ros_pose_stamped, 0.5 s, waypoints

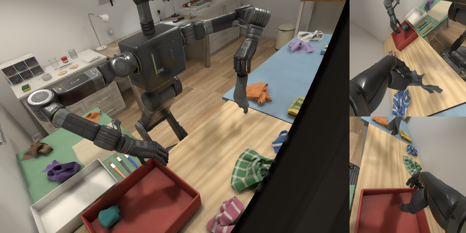R 354 -360 993, 3 4 -100, 53 85 5, 59, tips 15 10 124, 21 84 125, 4 84 125, -13 85 122, -27 87 110. L 386 183 1134, 0 7 -100, 0 100 7, 0, tips 17 -42 121, 20 -58 124, 4 -56 124, -13 -54 122, -28 -56 109. Base. Camera 843 -561 1619, -63 44 -64, 68 72 -17
right_pose: {position: {x: 0.3545, y: -0.3602, z: 0.9925}, orientation: {x: 0.277, y: 0.960, z: 0.025, w: 0.010}}
right_gripper: {position: 0.0593}
right_thumb: {thumb_x: 0.0150, thumb_y: 0.0098, thumb_z: 0.1242}
right_index: {index_x: 0.0209, index_y: 0.0840, index_z: 0.1251}
right_middle: {middle_x: 0.0038, middle_y: 0.0842, middle_z: 0.1251}
right_ring: {ring_x: -0.0129, ring_y: 0.0851, ring_z: 0.1217}
right_little: {little_x: -0.0273, little_y: 0.0870, little_z: 0.1095}
left_pose: {position: {x: 0.3859, y: 0.1835, z: 1.1336}, orientation: {x: -0.002, y: 0.999, z: 0.033, w: 0.002}}
left_gripper: {position: 0.0000}
left_thumb: {thumb_x: 0.0165, thumb_y: -0.0422, thumb_z: 0.1214}
left_index: {index_x: 0.0205, index_y: -0.0580, index_z: 0.1244}
left_middle: {middle_x: 0.0040, middle_y: -0.0564, middle_z: 0.1241}
left_ring: {ring_x: -0.0128, ring_y: -0.0539, ring_z: 0.1219}
left_little: {little_x: -0.0279, little_y: -0.0557, little_z: 0.1093}
base: {forward: 0.0000, left: 0.0000, turn_left: 0.000}

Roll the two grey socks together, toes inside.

right_pose: {position: {x: 0.3542, y: -0.3605, z: 0.9924}, orientation: {x: 0.277, y: 0.960, z: 0.025, w: 0.010}}
right_thumb: {thumb_x: 0.0151, thumb_y: 0.0095, thumb_z: 0.1242}
right_index: {index_x: 0.0209, index_y: 0.0842, index_z: 0.1251}
right_middle: {middle_x: 0.0038, middle_y: 0.0844, middle_z: 0.1251}
right_ring: {ring_x: -0.0129, ring_y: 0.0852, ring_z: 0.1217}
right_little: {little_x: -0.0272, little_y: 0.0869, little_z: 0.1095}
left_pose: {position: {x: 0.3862, y: 0.1829, z: 1.1333}, orientation: {x: -0.001, y: 0.999, z: 0.033, w: 0.002}}
left_thumb: {thumb_x: 0.0164, thumb_y: -0.0466, thumb_z: 0.1200}
left_index: {index_x: 0.0203, index_y: -0.0528, index_z: 0.1226}
left_middle: {middle_x: 0.0041, middle_y: -0.0560, middle_z: 0.1237}
left_ring: {ring_x: -0.0128, ring_y: -0.0547, ring_z: 0.1220}
left_little: {little_x: -0.0278, little_y: -0.0567, little_z: 0.1093}
base: {forward: 0.0002, left: -0.0001, turn_left: 0.000}
